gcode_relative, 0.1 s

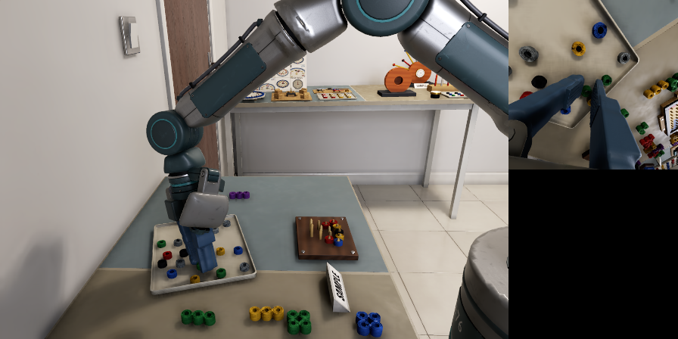R 630 20 24, -20 16 -97, -73 63 25, 17. Base. Camera 426 544 432, 19 -91 -38, -98 -19 -3

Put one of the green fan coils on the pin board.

G91 G1 X-10.4 Y-5.6 Z8.9 A0.0 B-0.1 C-2.0 S12.7
